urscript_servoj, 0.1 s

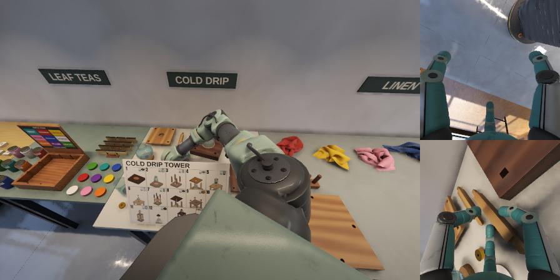R joints 66 47 -110 86 52 -93 -22, 542 -478 32, 39 -66 -64, -32 55 -77, 37, tips 0 -27 146, 23 13 147, -23 13 146. L joints 110 26 68 127 33 109 79, 96 539 373, 0 0 -100, 0 -100 0, 142, tips 0 82 147, 71 -41 147, -71 -41 147. Torso joints 417. Base. Head -57 43. Camera 71 -69 697, 40 -61 -69, -84 -55 0
servoj([1.1531, 0.8161, -1.9244, 1.5024, 0.9111, -1.6305, -0.3843]) # right
rq_move(188) # right
set_thumb([0.000, -0.027, 0.146]) # right
set_index([0.023, 0.013, 0.147]) # right
set_middle([-0.023, 0.013, 0.146]) # right
servoj([1.9196, 0.4495, 1.1810, 2.2122, 0.5733, 1.8999, 1.3796]) # left
rq_move(0) # left
set_thumb([0.000, 0.082, 0.147]) # left
set_index([0.071, -0.041, 0.147]) # left
set_middle([-0.071, -0.041, 0.147]) # left
set_torso([0.417])
set_base([0.000, 0.000, 0.0000])
set_head([-0.9905, 0.7546])

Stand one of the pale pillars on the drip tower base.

servoj([1.1359, 0.8028, -1.9267, 1.4755, 0.8949, -1.6089, -0.3833]) # right
rq_move(187) # right
set_middle([-0.023, 0.014, 0.146]) # right
set_base([0.000, 0.000, -0.0001])
